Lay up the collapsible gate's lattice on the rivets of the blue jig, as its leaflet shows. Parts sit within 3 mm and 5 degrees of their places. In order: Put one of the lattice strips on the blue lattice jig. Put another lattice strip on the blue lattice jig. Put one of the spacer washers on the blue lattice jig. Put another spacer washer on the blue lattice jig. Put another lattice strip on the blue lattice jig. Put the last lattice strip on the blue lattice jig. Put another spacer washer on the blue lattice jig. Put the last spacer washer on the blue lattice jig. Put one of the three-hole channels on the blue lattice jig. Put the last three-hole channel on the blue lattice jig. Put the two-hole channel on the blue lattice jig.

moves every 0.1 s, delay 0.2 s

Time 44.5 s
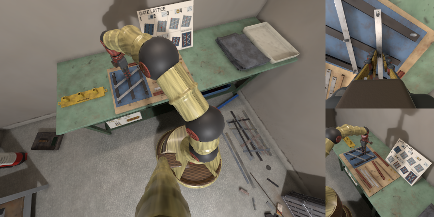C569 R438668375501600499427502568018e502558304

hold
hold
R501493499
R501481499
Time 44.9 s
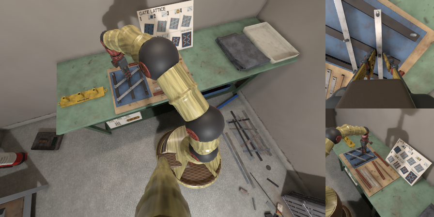C569 R437668375501600499427502568031e502558304

R503469502504500503500
R508464505510500508500
R516467510514500512500
R523474516515500512500
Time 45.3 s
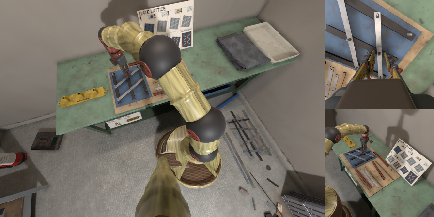C569 R438662375500600500427500568032e505555302

R527484521515500511500
R528492524516500510500
R531495525517500509500
R536496526518500508500
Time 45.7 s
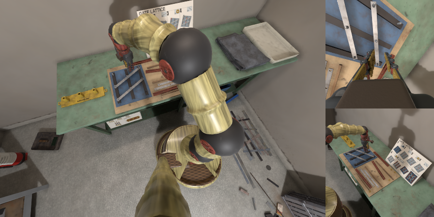C569 R446652383483596521429473565032e518545292

R540496529515500505500
R544497533509501500500
R546499535505501497500
R547499535503502495500
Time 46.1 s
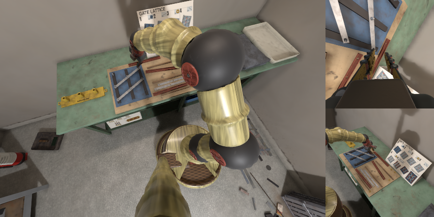C569 R460651395473586543433451556032e528542286

R548499534503502495500
R548497535503502495500
R546499533498501493500
R544500531491501491500
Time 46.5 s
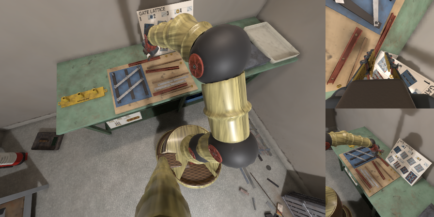C569 R479651409478585548432451555032e533543291

R540501528486501491500
R536504524484501491500
R533508521482501492500
R530514519481501493500
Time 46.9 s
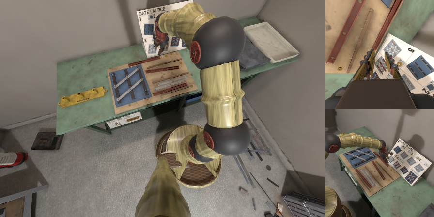C569 R497651423487591539428465559032e534547303

R525519516483500494500
R517521510486500496500
R510518504489500497500
R505514500492500498500
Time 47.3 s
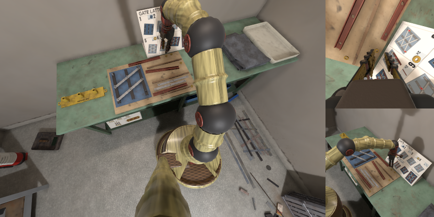C569 R509657431497599513425489566032e534559323

R502508499495500498500
R501503499
hold
hold
